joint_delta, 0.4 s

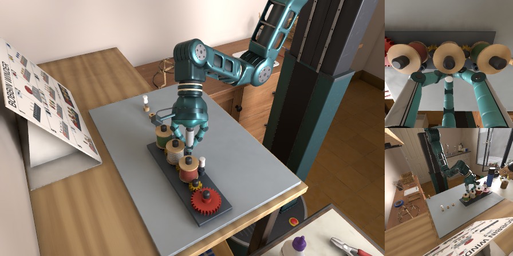R joints -5 16 107 32 -96 136, 483 93 997, 1 1 -100, -50 -87 -1, 9, tips 0 -13 151, 12 7 152, -10 6 151. Torso joints 800. Base. Camera 761 565 1537, -39 -64 -66, -86 51 1

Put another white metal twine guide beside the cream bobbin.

R500500501500500501502t500499500i501501500m499501500 B500500500
